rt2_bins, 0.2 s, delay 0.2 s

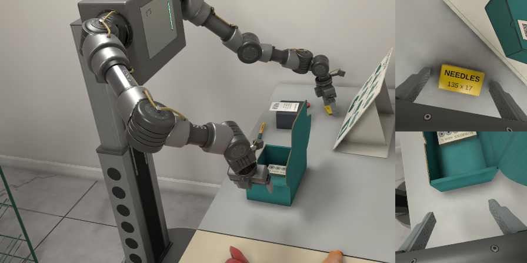R 492 -217 123, 1 50 -87, 100 -2 0, 90. L 605 530 18, 20 10 -97, 47 -88 0, 100. Base. Camera 890 -1364 1031, -39 78 -49, 92 38 -12

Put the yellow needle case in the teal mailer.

0 128 128 128 128 128 128 47 128 128 128 128 128 128 101 128 128 128
